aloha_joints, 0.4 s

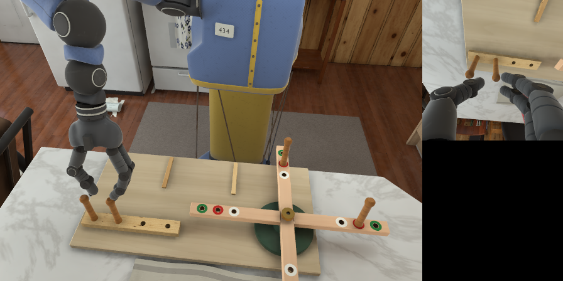R joints 132 43 -127 119 -61 4 64, 763 -236 165, 35 5 -93, -16 99 0, 32, tips 0 -28 177, 15 26 178, -15 27 178. Torso joints 649. Base. Camera 1133 89 764, -68 -13 -72, -19 98 0
[2.298, 0.750, -2.213, 2.080, -1.060, 0.063, 1.110, 0.21, 0.000, -0.028, 0.177, 0.015, 0.026, 0.178, -0.015, 0.027, 0.178, 0.649, 0.000, 0.000, 0.000]

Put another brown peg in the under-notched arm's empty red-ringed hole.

[2.294, 0.748, -2.213, 2.080, -1.058, 0.057, 1.110, 0.21, 0.000, -0.028, 0.177, 0.015, 0.026, 0.179, -0.015, 0.027, 0.179, 0.649, 0.000, 0.000, 0.000]
